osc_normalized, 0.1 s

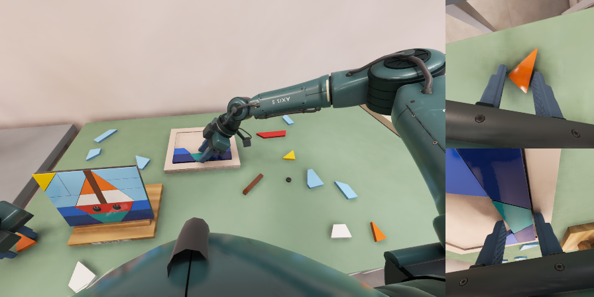R 500 2 37, 3 57 -82, -100 4 -1, 38. L 293 446 18, 12 23 -96, 89 -45 0, 35. Base. Head -8 46. Camera 109 -11 461, 69 -10 -72, -14 -99 0

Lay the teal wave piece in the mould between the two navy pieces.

[0.000, 0.000, 0.000, 0.000, 0.000, 0.000, 0.11, 0.000, 0.000, 0.000, 0.000, 0.000, 0.000, 0.64, 0.000, 0.000, 0.000, 0.000, 0.000]
